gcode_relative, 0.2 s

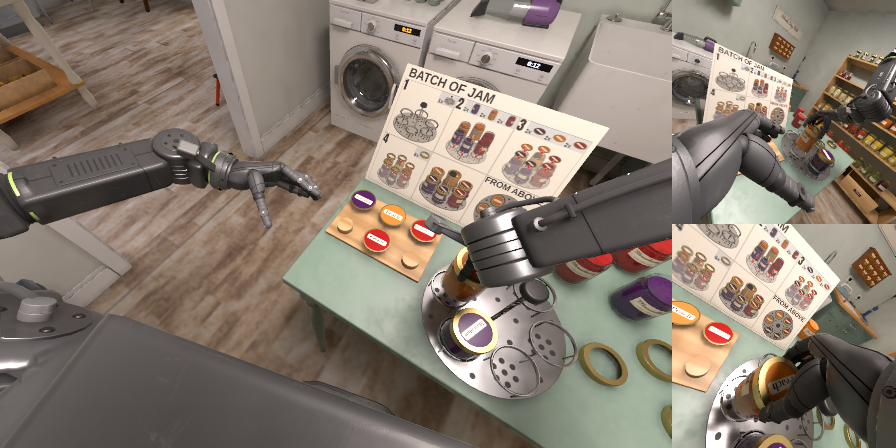R 407 -135 166, 0 1 -100, 86 -50 0, 65, tips 12 0 105, 17 77 105, 3 79 105, -11 75 102, -24 73 92. L 379 180 231, -49 -80 -34, -85 52 -1, 81, tips 13 11 103, 18 -85 105, 3 -89 106, -11 -90 103, -23 -85 87. Base. Camera 122 23 600, 54 17 -82, 30 -95 0

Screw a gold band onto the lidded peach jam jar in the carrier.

T1 G91 G1 X1.8 Y2.6 Z-3.3 A-0.1 B0.3 C0.0 S49.8
